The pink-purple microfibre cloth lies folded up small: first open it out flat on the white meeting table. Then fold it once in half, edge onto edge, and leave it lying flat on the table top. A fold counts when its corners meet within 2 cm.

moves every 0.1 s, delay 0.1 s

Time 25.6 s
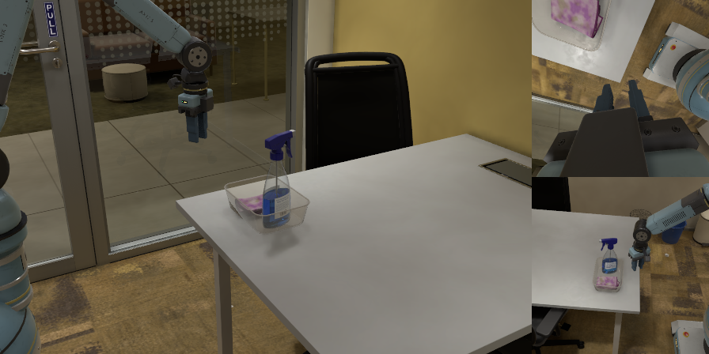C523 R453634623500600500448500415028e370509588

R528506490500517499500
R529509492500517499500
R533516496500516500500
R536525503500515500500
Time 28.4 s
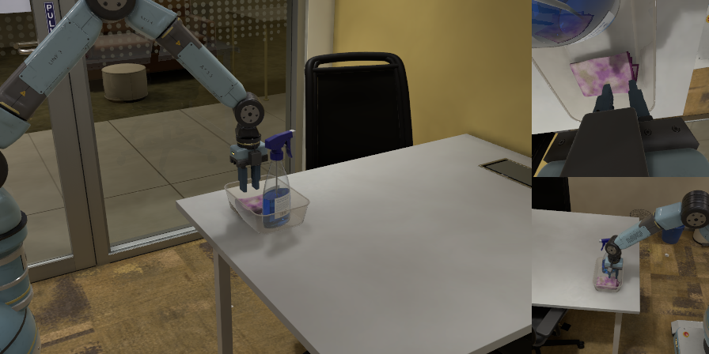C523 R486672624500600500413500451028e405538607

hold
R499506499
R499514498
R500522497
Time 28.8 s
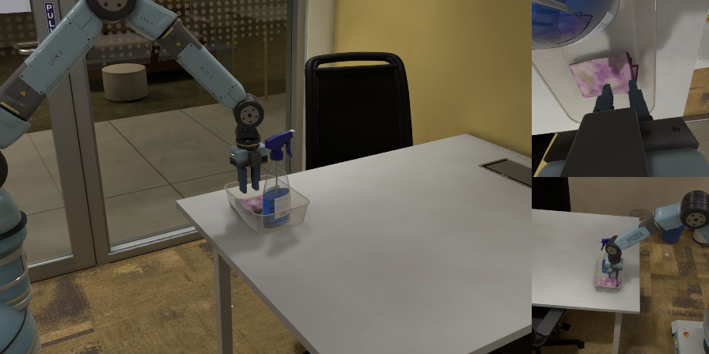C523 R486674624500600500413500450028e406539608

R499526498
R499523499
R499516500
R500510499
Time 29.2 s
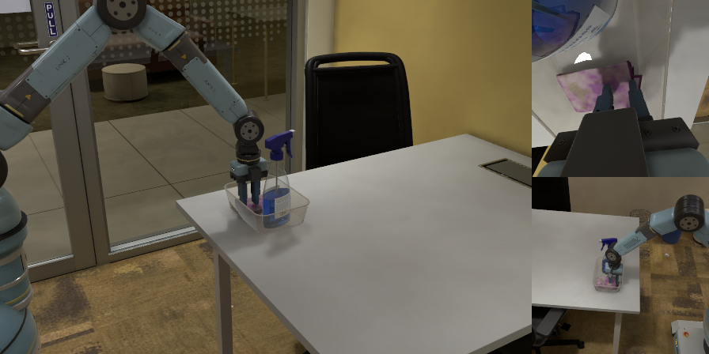C523 R486685623500600500413500451028e411545609

R500508500
R499504500
R499503500500500500494
hold
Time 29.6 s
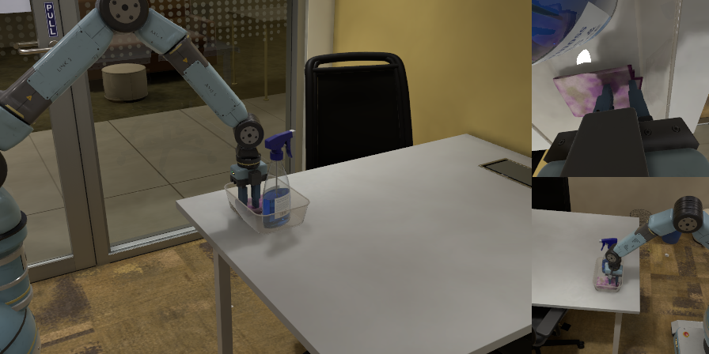C523 R486686623500600500413500451028e412546610

R499503500500500500493
hold
R499503499500500501493
hold
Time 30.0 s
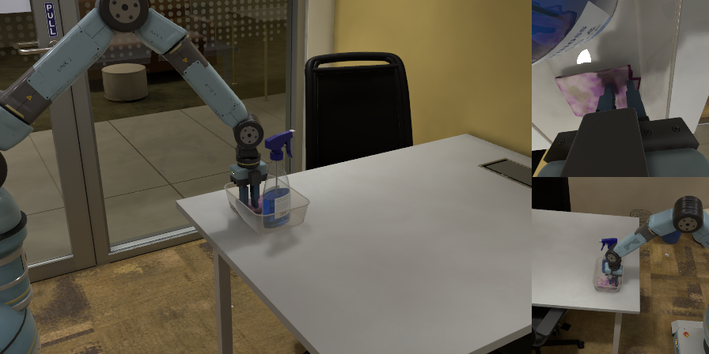C523 R486686623500600500413500451018e412546609

R499503500500500500493
hold
R499503499500500500494
R499503499500500501494
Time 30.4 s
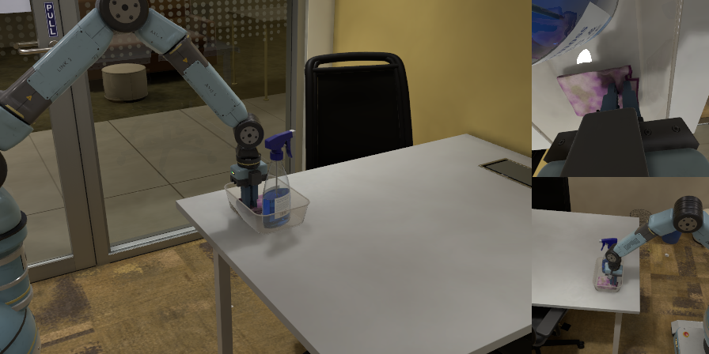C523 R486686623500600500413501451009e412546609

hold
hold
hold
hold
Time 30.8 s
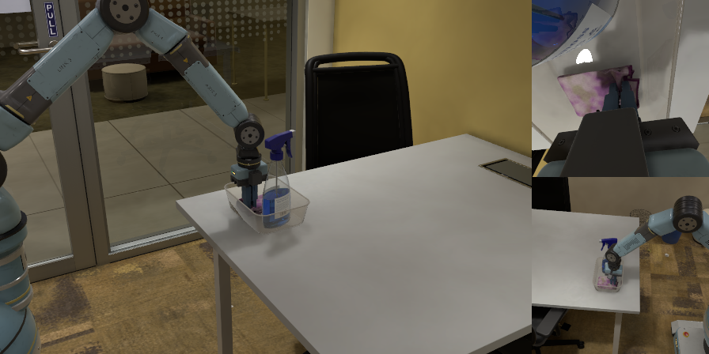C523 R486686623500600500413500450007e412546609

hold
hold
R498494499
R498483499
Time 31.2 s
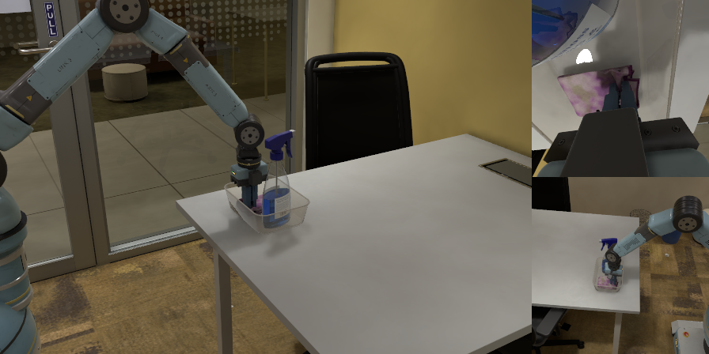C523 R486686623500600500413500450007e412546609

R499468499
R500456499
R499447499
R499446500
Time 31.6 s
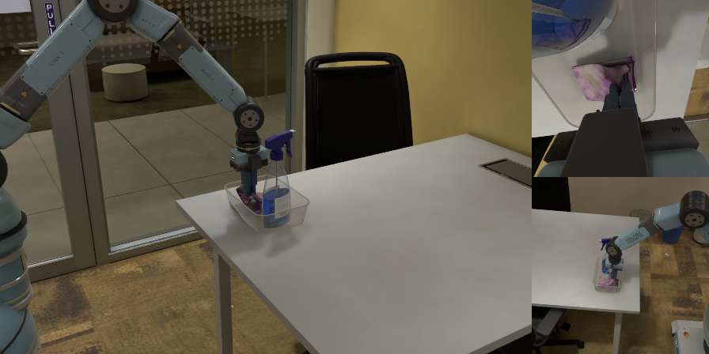C523 R486672623500600500413500451007e407539607

R499445500
R499446499
R499446499
R499446499
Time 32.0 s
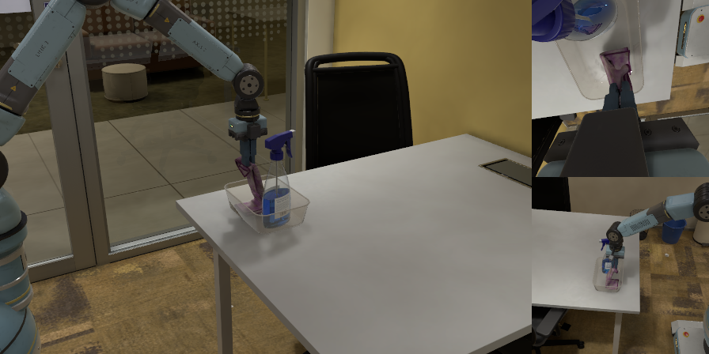C523 R486649623500600500413500451007e397529603

R499446498
R498446496
R496449489
R491454479
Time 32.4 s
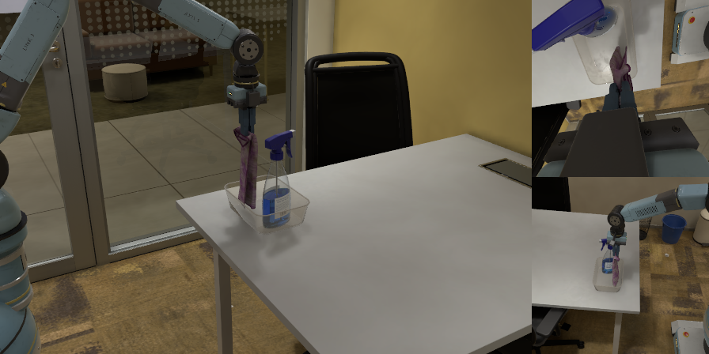C523 R485625621500600500413500450007e387520596

R487466467
R483478458
R483489452
R485496450
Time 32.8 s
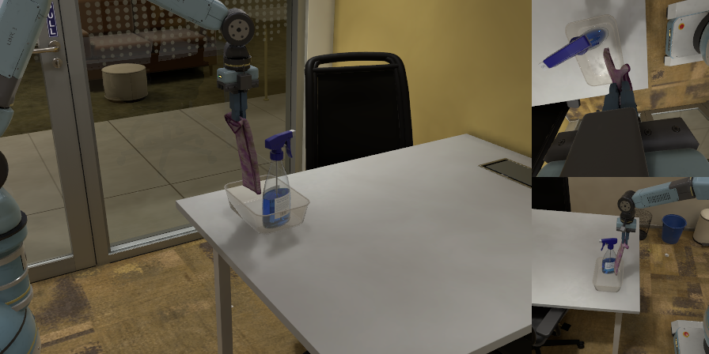C523 R480615607500600500413500451007e380514589

R493502449
R500504449
R509507450
R516509451
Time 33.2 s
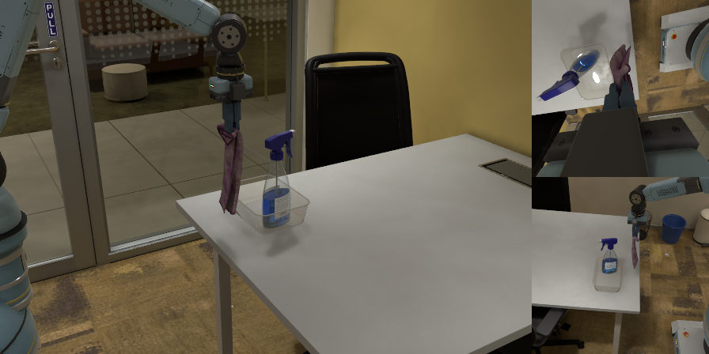C523 R478616585500600500413500451007e377511581

R521511452
R521512453
R522512454
R522511454
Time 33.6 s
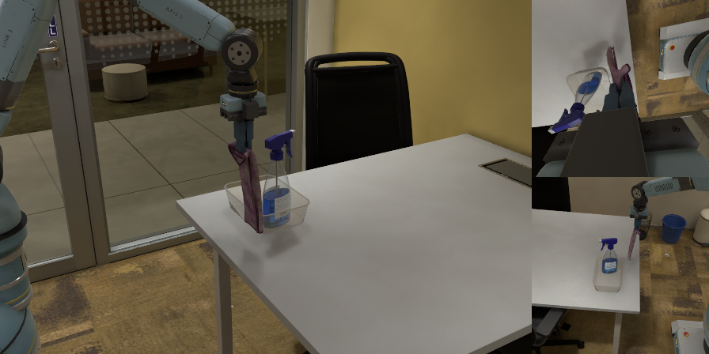C523 R487621565499600500413500451007e386514576

R522511454
R522511454
R522511456
R519510459
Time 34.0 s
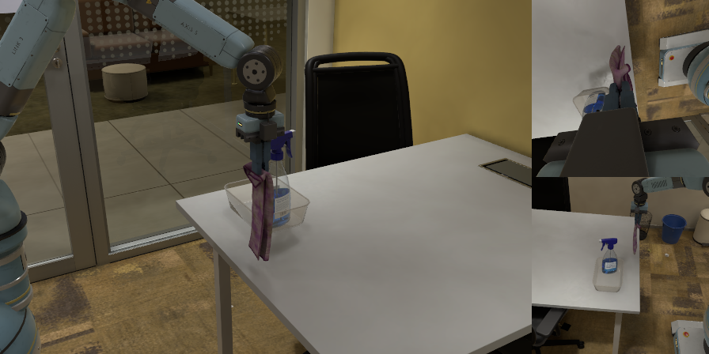C523 R497627546499600500413500451007e398520571

R514507469
R509504479
R505501490
hold
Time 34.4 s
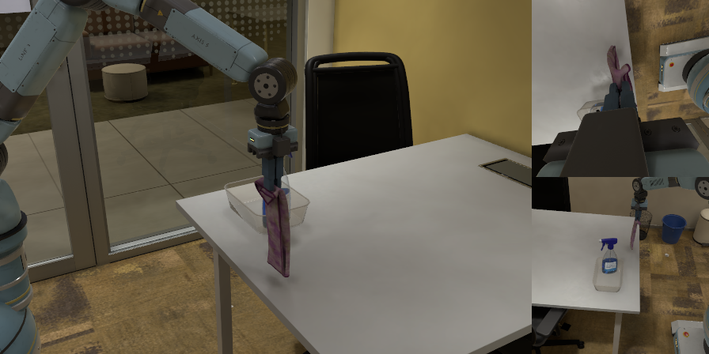C523 R503630534499600500413500451007e406525566

R499498500499500499500
R499498500
hold
hold
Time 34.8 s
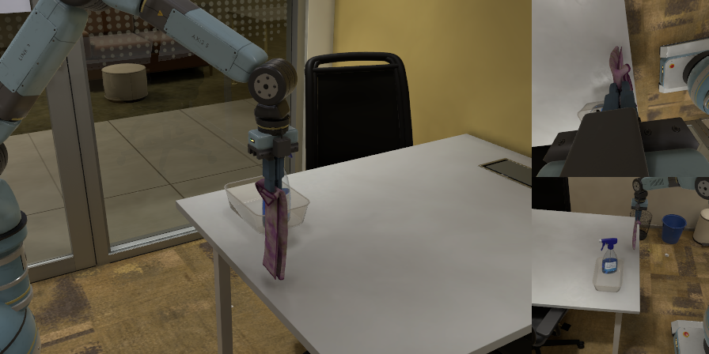C523 R503630534500600500413500451007e406525566

R504504502
R509511505
R517521510
R522527513
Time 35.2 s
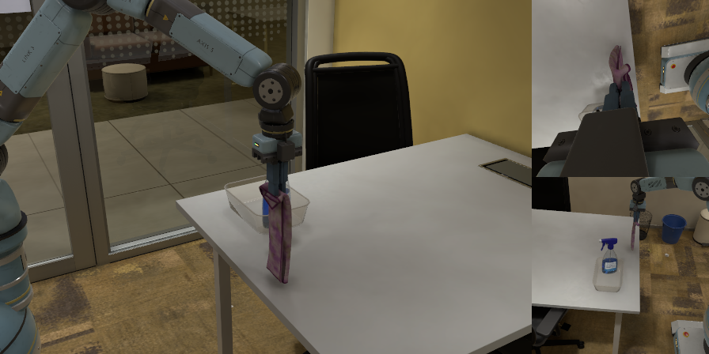C523 R506633535500600499413500451007e408527566

R527533515
R527533515
R528534516
R528534516
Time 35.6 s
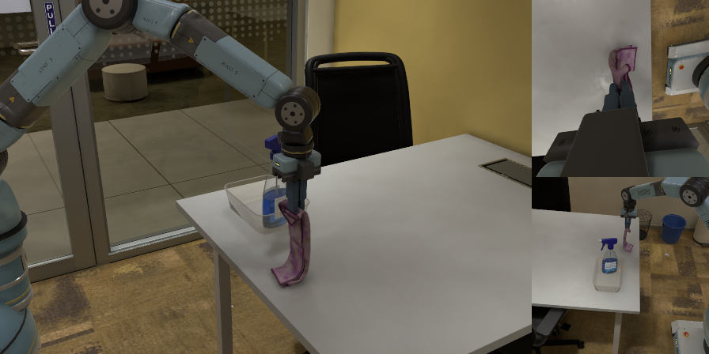C523 R517648542500600499413499451007e420538569

R529534516
R528534515
R528534515
R528534515
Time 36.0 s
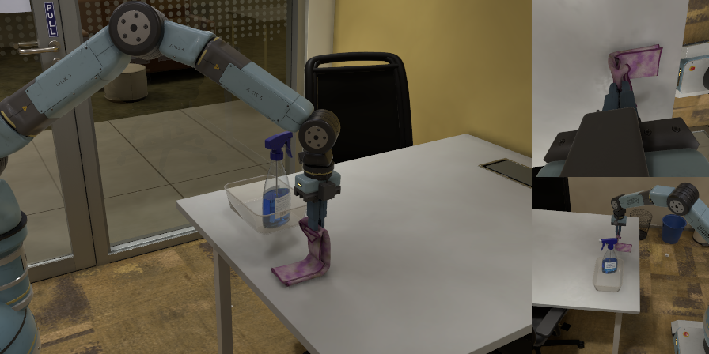C523 R529663549500600499413499451007e431552571

R527531515
R525528514
R523523513
R521519512
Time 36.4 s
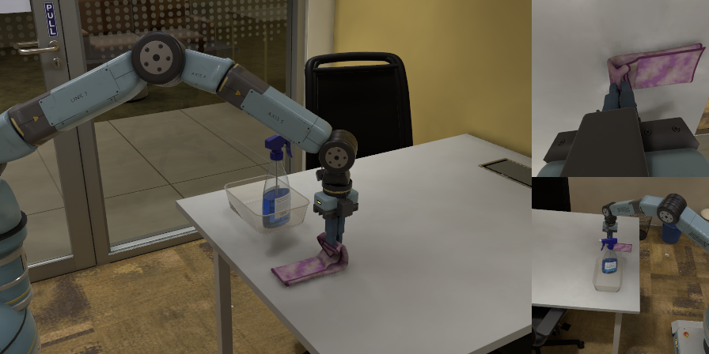C523 R540677555500600499413499451007e440568573

R517513510
R512509507501500500528
R506504503
hold
